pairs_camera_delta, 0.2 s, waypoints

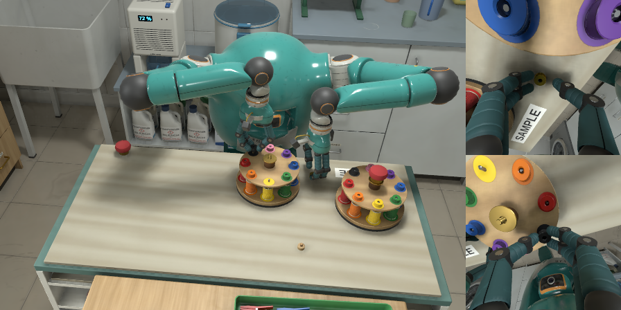R 60 -26 1268, -1 76 65, -94 -24 26, 10, tips 0 -15 145, 12 13 146, -12 13 146. L 229 41 1307, -1 76 65, -30 -63 72, 29, tips 0 23 145, 12 -23 146, -12 -23 146. Base. Camera 920, 1 -76 -65

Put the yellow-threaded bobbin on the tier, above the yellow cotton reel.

R: position x=+0 y=+4 z=+4 rotation rx=+0.0 ry=+0.0 rz=+0.0 grip=-10 thumb thumb_x=+0 thumb_y=+7 thumb_z=-3 index index_x=+0 index_y=-6 index_z=-2 middle middle_x=+0 middle_y=-4 middle_z=-2 | L: position x=+0 y=+5 z=+4 grip=-5 thumb thumb_x=+0 thumb_y=-3 thumb_z=+0 index index_x=+0 index_y=+3 index_z=+0 middle middle_x=+0 middle_y=+3 middle_z=+0 | base forward=+0 left=+0 turn_left=+0.0
